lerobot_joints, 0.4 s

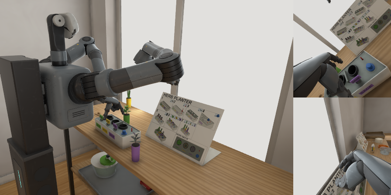R joints 91 81 -68 119 -125 100 -31, 572 -233 372, 70 10 -71, 14 -99 0, 30, tips 17 24 124, 26 70 125, 6 70 125, -13 40 67. L joints 111 38 -97 136 -121 84 -63, 340 3 164, 11 11 -99, -99 13 -10, 70, tips 17 12 122, 29 -105 124, 6 -44 78, -13 -40 67. Torso joints 658. Camera -349 -885 616, 71 65 -29, 68 -73 3
{"right_j1.pos": 91.2, "right_j2.pos": 81.2, "right_j3.pos": -68.0, "right_j4.pos": 119.4, "right_j5.pos": -124.5, "right_j6.pos": 99.6, "right_j7.pos": -30.8, "right_grip.pos": 31, "right_thumb_x.pos": 16.8, "right_thumb_y.pos": 23.5, "right_thumb_z.pos": 123.8, "right_index_x.pos": 25.6, "right_index_y.pos": 70.0, "right_index_z.pos": 124.7, "right_middle_x.pos": 5.6, "right_middle_y.pos": 69.7, "right_middle_z.pos": 124.5, "right_ring_x.pos": -13.1, "right_ring_y.pos": 40.5, "right_ring_z.pos": 66.7, "left_j1.pos": 111.3, "left_j2.pos": 38.2, "left_j3.pos": -97.0, "left_j4.pos": 136.2, "left_j5.pos": -121.1, "left_j6.pos": 84.3, "left_j7.pos": -62.7, "left_grip.pos": 73, "left_thumb_x.pos": 16.7, "left_thumb_y.pos": 11.9, "left_thumb_z.pos": 122.2, "left_index_x.pos": 29.0, "left_index_y.pos": -105.1, "left_index_z.pos": 123.7, "left_middle_x.pos": 5.6, "left_middle_y.pos": -44.1, "left_middle_z.pos": 78.2, "left_ring_x.pos": -13.1, "left_ring_y.pos": -40.2, "left_ring_z.pos": 66.6, "t1.pos": 657.6}

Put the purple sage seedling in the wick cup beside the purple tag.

{"right_j1.pos": 91.2, "right_j2.pos": 81.2, "right_j3.pos": -68.0, "right_j4.pos": 119.3, "right_j5.pos": -124.5, "right_j6.pos": 99.6, "right_j7.pos": -30.8, "right_grip.pos": 31, "right_thumb_x.pos": 16.8, "right_thumb_y.pos": 23.6, "right_thumb_z.pos": 123.8, "right_index_x.pos": 25.5, "right_index_y.pos": 69.9, "right_index_z.pos": 124.7, "right_middle_x.pos": 5.6, "right_middle_y.pos": 70.4, "right_middle_z.pos": 124.6, "right_ring_x.pos": -13.2, "right_ring_y.pos": 40.5, "right_ring_z.pos": 66.1, "left_j1.pos": 111.1, "left_j2.pos": 38.2, "left_j3.pos": -96.8, "left_j4.pos": 136.2, "left_j5.pos": -121.3, "left_j6.pos": 84.0, "left_j7.pos": -62.3, "left_grip.pos": 71, "left_thumb_x.pos": 16.6, "left_thumb_y.pos": 8.1, "left_thumb_z.pos": 122.7, "left_index_x.pos": 28.3, "left_index_y.pos": -101.3, "left_index_z.pos": 124.6, "left_middle_x.pos": 5.6, "left_middle_y.pos": -43.9, "left_middle_z.pos": 74.8, "left_ring_x.pos": -13.2, "left_ring_y.pos": -40.3, "left_ring_z.pos": 66.1, "t1.pos": 657.6}
